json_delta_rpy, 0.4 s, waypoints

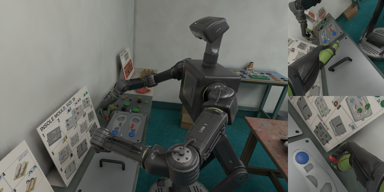R 533 -179 76, 0 -1 -100, 98 20 0, 12, tips 15 31 125, 24 57 126, 7 59 125, -10 41 64, -21 39 58. L 464 183 82, 0 -1 -100, 21 98 -1, 0, tips 65 -95 79, 23 -80 105, 5 -84 111, -13 -78 106, -31 -68 91. Base. Camera 417 799 699, -10 -89 -44, -99 9 5

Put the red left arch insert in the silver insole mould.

{"right": {"position": {"x": -32.4, "y": 1.3, "z": 6.5}, "rotation": {"roll": 0.5, "pitch": 0.5, "yaw": 37.5}, "grip": 0.00, "thumb": {"thumb_x": 0.5, "thumb_y": 2.6, "thumb_z": -0.2}, "index": {"index_x": 0.3, "index_y": -3.1, "index_z": -0.1}, "middle": {"middle_x": -0.1, "middle_y": -0.8, "middle_z": -0.4}, "ring": {"ring_x": -0.1, "ring_y": 0.1, "ring_z": 0.5}, "little": {"little_x": 0.2, "little_y": 0.0, "little_z": 0.4}}, "left": {"position": {"x": 0.2, "y": -0.6, "z": 0.0}, "rotation": {"roll": 0.1, "pitch": 0.0, "yaw": 0.0}, "thumb": {"thumb_x": 0.6, "thumb_y": -0.8, "thumb_z": -0.1}, "index": {"index_x": 0.0, "index_y": 0.6, "index_z": -0.3}, "middle": {"middle_x": -0.1, "middle_y": -0.7, "middle_z": -0.5}, "ring": {"ring_x": 0.0, "ring_y": 0.1, "ring_z": 0.0}, "little": {"little_x": -0.1, "little_y": -0.5, "little_z": -0.3}}, "base": {"forward": 0.1, "left": -0.1, "turn_left": 0.0}}
